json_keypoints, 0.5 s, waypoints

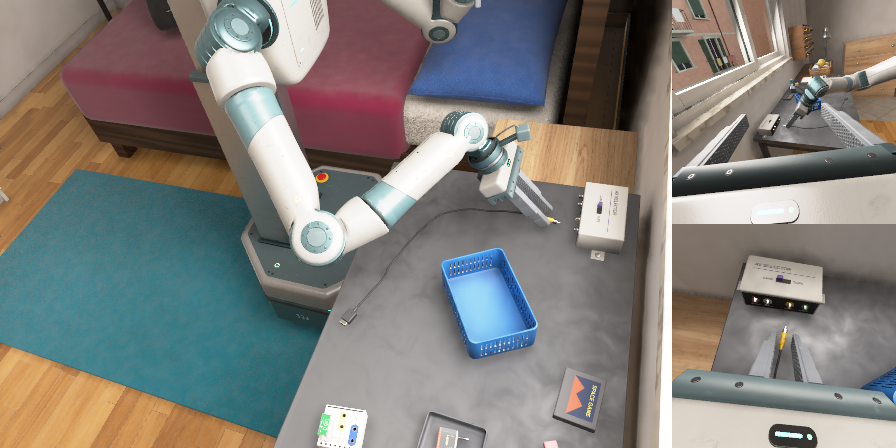R 701 -248 22, 62 0 -78, 0 -100 0, 26. L 564 89 309, 34 -92 -19, -94 -34 -4, 128. Camera 720 -1042 944, -35 55 -75, 92 35 -18
{"right": {"points": [626.1, -248.6, 115.9, 700.7, -224.9, 22.0, 700.7, -271.3, 21.8]}, "left": {"points": [523.2, 199.6, 331.7, 494.0, 64.1, 305.8, 633.3, 113.8, 311.5]}}

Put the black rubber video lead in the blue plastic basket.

{"right": {"points": [553.5, -289.6, 161.1, 619.9, -248.4, 66.7, 631.5, -296.4, 66.9]}, "left": {"points": [522.5, 200.3, 332.4, 493.3, 64.8, 306.5, 632.6, 114.5, 312.5]}}
